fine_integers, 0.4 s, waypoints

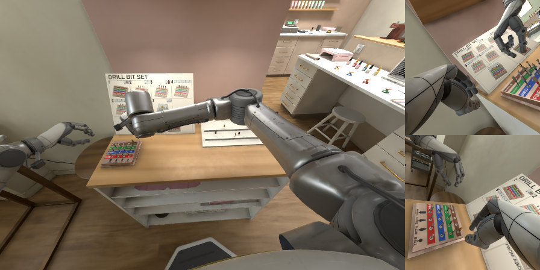R 631 174 84, 6 4 -100, 80 60 7, 4, tips 16 36 135, 17 65 135, 7 47 80, -11 43 71. L 669 383 76, 47 -33 -82, -67 47 -57, 15, tips 16 -35 134, 24 -66 136, 6 -66 135, -11 -67 131. Base. Head -14 45. Camera 134 -15 517, 68 -17 -71, -24 -97 0
63142,17435,8444,13914,27754,1019,394,1614,3622,13469,1697,6532,13516,695,4741,7974,-1070,4348,7147,66932,38262,7554,-12673,24500,-7752,1459,1603,-3518,13408,2437,-6578,13559,637,-6614,13542,-1113,-6692,13131,0,0,0,-2440,7850

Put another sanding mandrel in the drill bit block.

60843,934,8895,10284,29398,1054,409,1631,3628,13470,1685,6545,13515,617,4734,7952,-1072,4371,7104,66941,38154,7595,-12671,24503,-7716,1434,1553,-3464,13494,2436,-6596,13565,634,-6607,13594,-1116,-6770,13136,-2,3,6,-2418,7844
